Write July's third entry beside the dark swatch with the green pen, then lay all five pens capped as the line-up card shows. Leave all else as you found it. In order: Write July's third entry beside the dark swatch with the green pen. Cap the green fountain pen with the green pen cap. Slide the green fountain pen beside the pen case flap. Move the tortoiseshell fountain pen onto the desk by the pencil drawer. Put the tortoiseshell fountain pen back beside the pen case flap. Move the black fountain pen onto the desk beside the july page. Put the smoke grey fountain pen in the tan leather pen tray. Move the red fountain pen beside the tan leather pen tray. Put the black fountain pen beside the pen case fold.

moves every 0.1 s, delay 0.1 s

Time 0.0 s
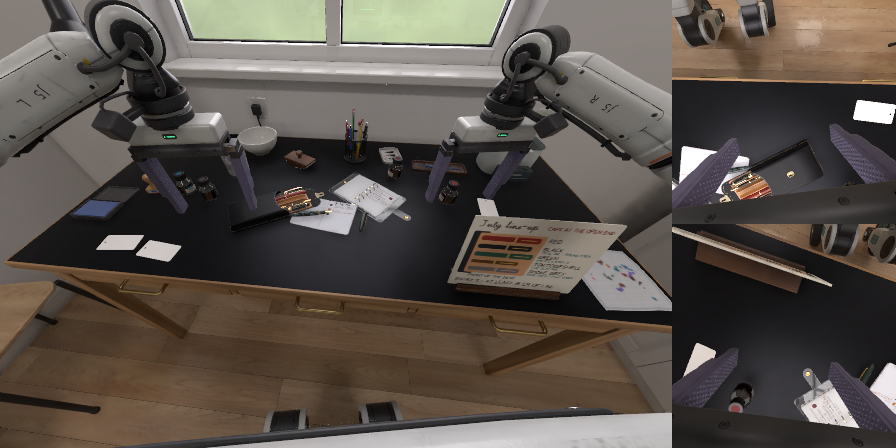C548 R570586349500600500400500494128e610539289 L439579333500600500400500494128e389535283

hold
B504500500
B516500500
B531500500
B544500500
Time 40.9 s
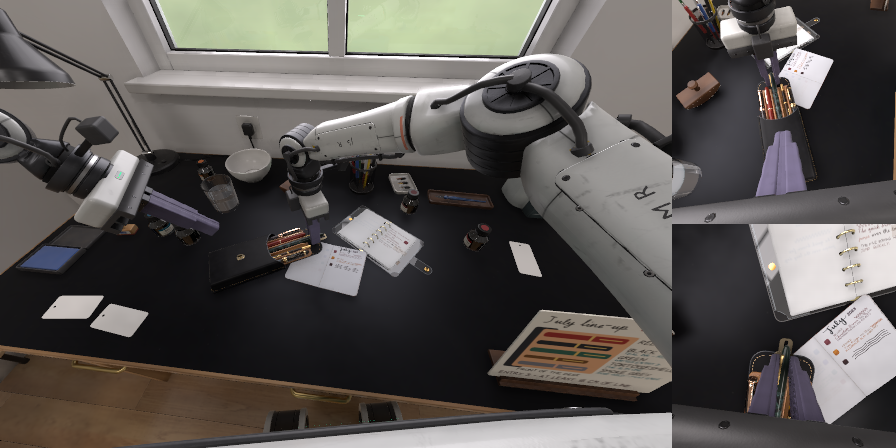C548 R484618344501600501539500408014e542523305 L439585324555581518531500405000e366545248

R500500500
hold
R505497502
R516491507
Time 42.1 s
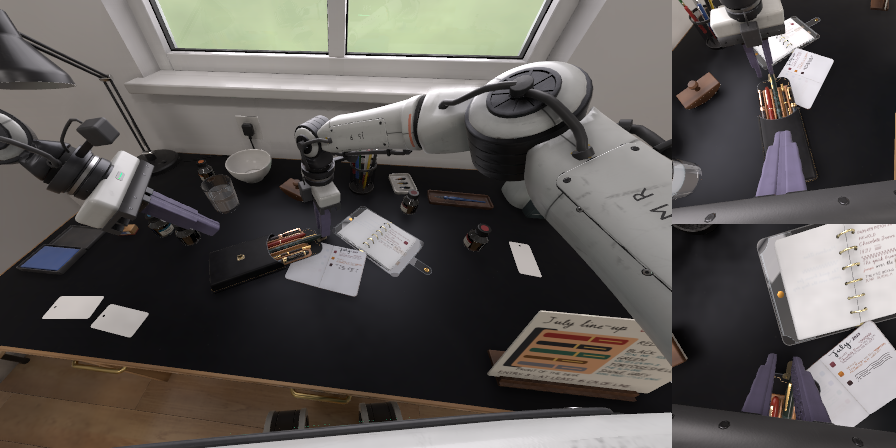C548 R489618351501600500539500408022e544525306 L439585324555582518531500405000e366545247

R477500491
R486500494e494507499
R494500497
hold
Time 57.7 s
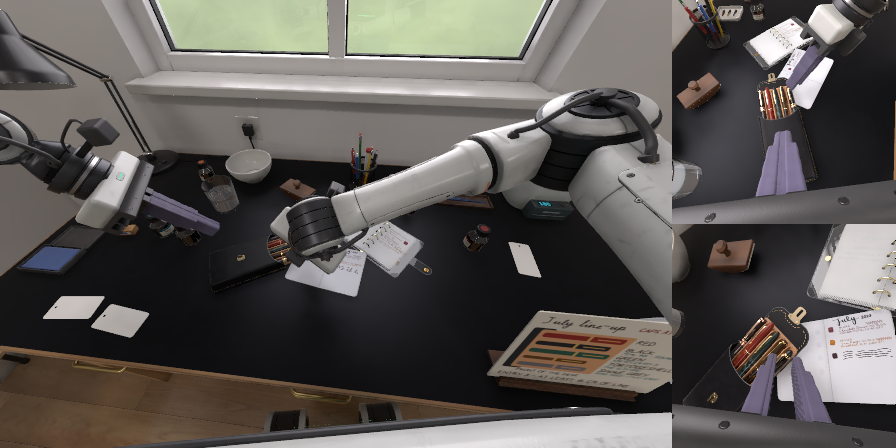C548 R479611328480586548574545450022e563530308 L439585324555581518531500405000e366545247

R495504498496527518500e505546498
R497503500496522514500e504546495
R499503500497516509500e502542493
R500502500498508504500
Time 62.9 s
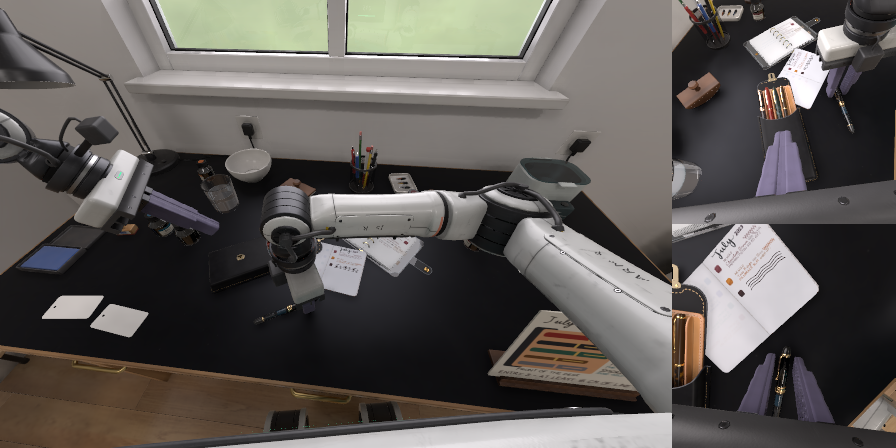C548 R483619301500600500539500408026e558557305 L439585324555581518531500405000e366545248

hold
R500490500500500499503
R500480502
R499478511500500500500
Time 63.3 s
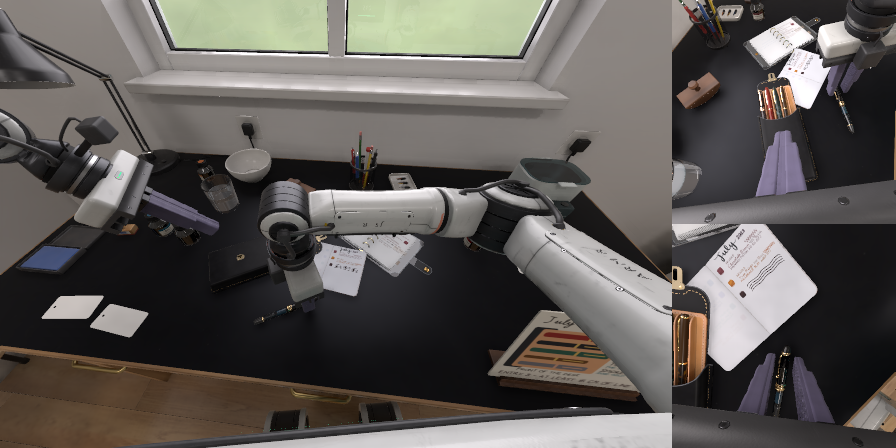C548 R483616301500600500539500408026e557556305 L439585324555581518531500405000e366545247

R500480521
R499486531
R498492539 L501501502
R498496544 L507510509501499498500
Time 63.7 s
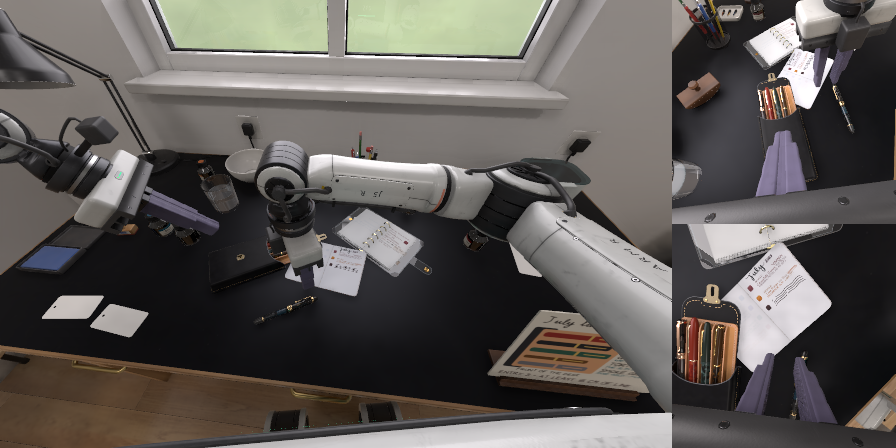C548 R482609312500600500539500408029e557551306 L439585324555582518531500405000e366545248

R499499546 L513519517501498496500
R499502547 L518527523502498495500
R498504547501500500500 L523530527502497494500
R498505545 L526530527503497494500
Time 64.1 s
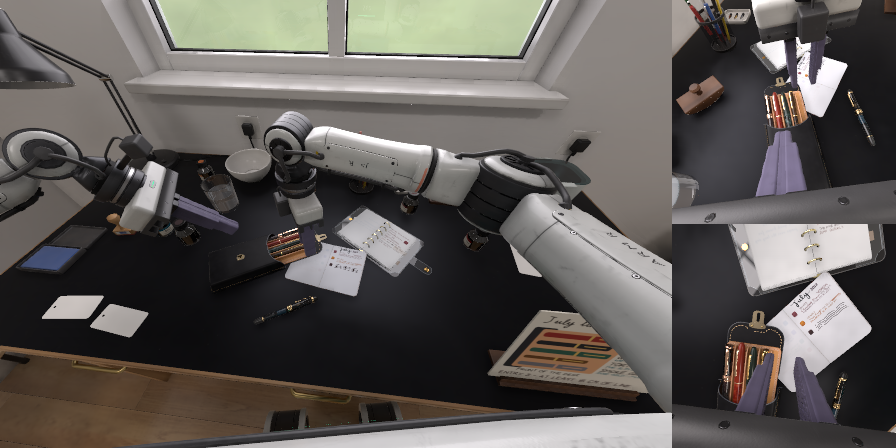C548 R482608333501600499539499408029e552548307 L445594332559578521534500406000e368549252

R498507542 L527529526503497494500
R499510538 L526524522503497494500
R499511532 L523517517503497495500
R499507519 L513508509
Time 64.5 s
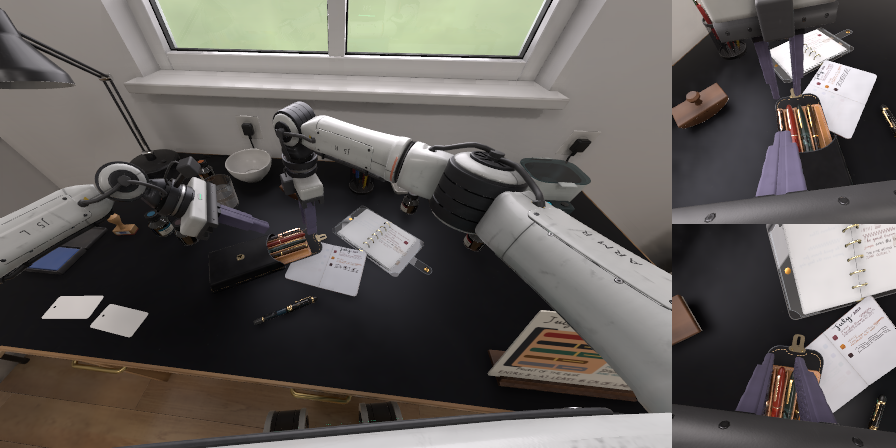C548 R481612350501600499539499408029e542545305 L457606343565571526537500407000e374558260

L504502502
hold
L500500500
R500502501 L500502500
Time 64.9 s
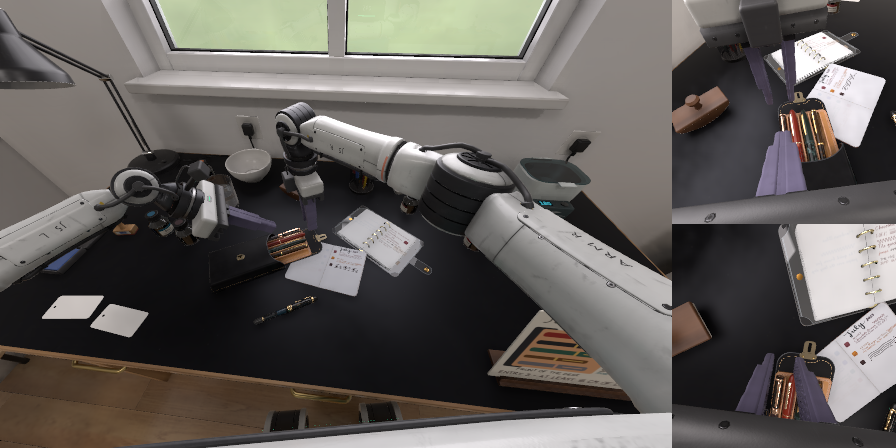C548 R481613354501600500539500408029e538545304 L459607344566570528538500408000e376560261

R500509500 L503508501
R499516499501501499500 L505513503
R496513498 L505513503
R492506497500500500500 L503509501
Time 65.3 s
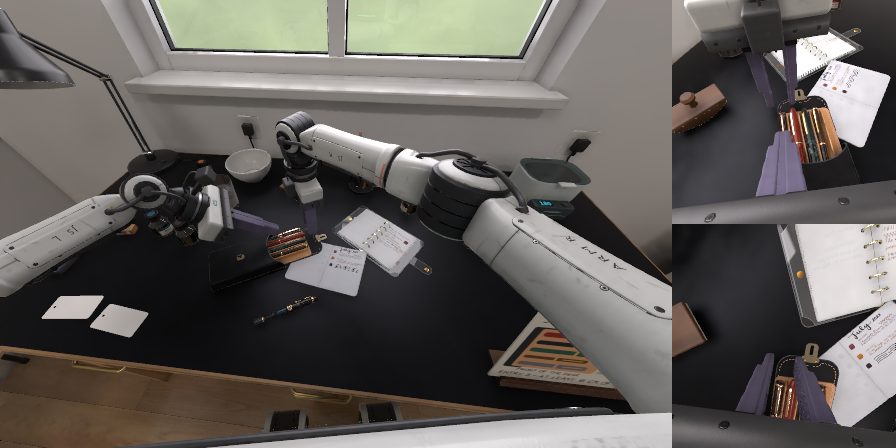C548 R481618353501600501538500408029e537547304 L461611345566570528538500408000e377562262

R494503498 L501507500
R497503499 L501505501
L505503503
L510501504
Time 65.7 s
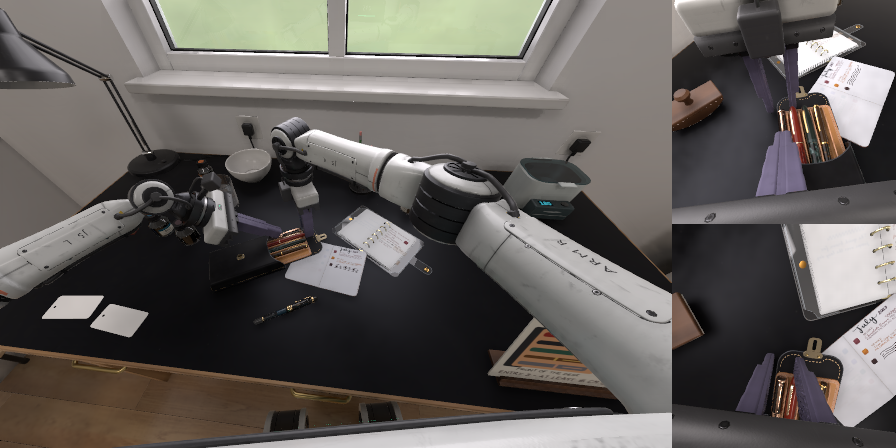C548 R479619353501600501538500408029e535548303 L462613346566570528538500408000e378563262

L513501505
L515501506
L515501506
L515501506
